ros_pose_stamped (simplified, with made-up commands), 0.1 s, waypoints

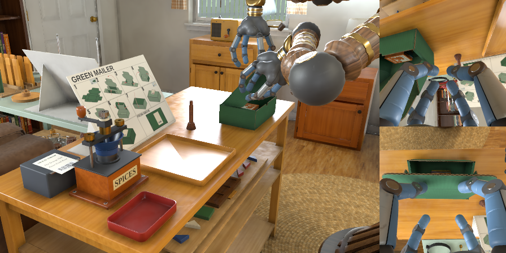R 664 -36 241, 0 0 -100, 72 70 0, 89, tips 0 -55 179, 55 0 179, 0 54 179, -55 0 179. L 594 152 175, 64 -13 -76, -31 86 -41, 30, tips 0 25 178, 25 1 179, 0 -25 179, -24 0 178. Base. Camera 165 1340 537, 46 -81 -37, -87 -50 0
right_pose: {position: {x: 0.6642, y: -0.0363, z: 0.2411}, orientation: {x: -0.389, y: -0.921, z: -0.001, w: 0.001}}
right_gripper: {position: 0.0893}
right_thumb: {thumb_x: 0.0000, thumb_y: -0.0545, thumb_z: 0.1789}
right_index: {index_x: 0.0549, index_y: -0.0003, index_z: 0.1787}
right_middle: {middle_x: 0.0001, middle_y: 0.0543, middle_z: 0.1787}
right_ring: {ring_x: -0.0549, ring_y: -0.0001, ring_z: 0.1793}
left_pose: {position: {x: 0.5942, y: 0.1520, z: 0.1746}, orientation: {x: -0.223, y: 0.910, z: -0.151, w: 0.315}}
left_gripper: {position: 0.0297}
left_thumb: {thumb_x: 0.0000, thumb_y: 0.0246, thumb_z: 0.1785}
left_index: {index_x: 0.0245, index_y: 0.0006, index_z: 0.1786}
left_middle: {middle_x: 0.0002, middle_y: -0.0247, middle_z: 0.1787}
left_ring: {ring_x: -0.0242, ring_y: 0.0005, ring_z: 0.1784}
base: {forward: 0.0000, left: 0.0000, turn_left: 0.000}

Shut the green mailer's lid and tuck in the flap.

right_pose: {position: {x: 0.6283, y: -0.0338, z: 0.2111}, orientation: {x: -0.388, y: -0.922, z: 0.001, w: -0.004}}
right_gripper: {position: 0.0895}
right_thumb: {thumb_x: 0.0000, thumb_y: -0.0548, thumb_z: 0.1789}
right_index: {index_x: 0.0547, index_y: -0.0003, index_z: 0.1794}
right_middle: {middle_x: 0.0000, middle_y: 0.0546, middle_z: 0.1794}
right_ring: {ring_x: -0.0547, ring_y: -0.0001, ring_z: 0.1794}
left_pose: {position: {x: 0.6513, y: 0.1731, z: 0.1846}, orientation: {x: -0.057, y: 0.976, z: -0.087, w: 0.193}}
left_gripper: {position: 0.0296}
left_thumb: {thumb_x: 0.0000, thumb_y: 0.0245, thumb_z: 0.1780}
left_index: {index_x: 0.0240, index_y: 0.0012, index_z: 0.1785}
left_middle: {middle_x: 0.0003, middle_y: -0.0250, middle_z: 0.1789}
left_ring: {ring_x: -0.0246, ring_y: 0.0003, ring_z: 0.1785}
base: {forward: -0.0001, left: 0.0000, turn_left: 0.000}
